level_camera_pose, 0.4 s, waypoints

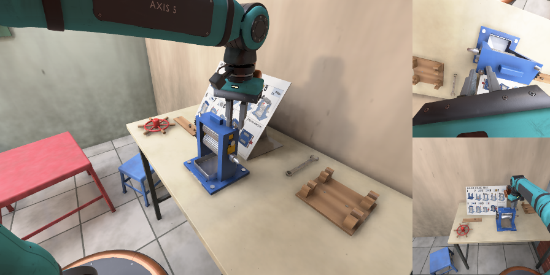R 76 245 451, 0 100 0, -89 0 46, 23. Camera 448, -1 54 84, 100 1 0
R519561363500600500411500546023

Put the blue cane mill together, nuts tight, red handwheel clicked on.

R519561363500600500412500452023
